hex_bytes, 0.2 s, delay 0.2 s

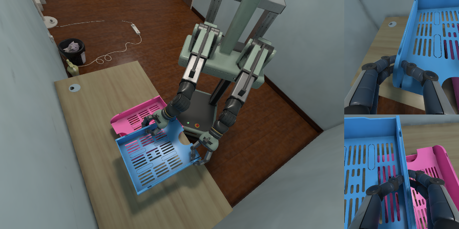R -17 714 323, -55 81 -18, -42 -8 91, 3, tips 0 -2 142, 12 17 146, -12 17 146. L 217 712 185, -47 65 -60, -64 21 74, 3, tips 0 6 144, 12 -14 147, -12 -13 146. Camera 894, 13 85 51, 99 -15 0

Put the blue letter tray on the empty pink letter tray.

7C3A078138428187B1FFF8008008008008008008008008007B19F16F28317FB7C4FFF800800800800800800800800800
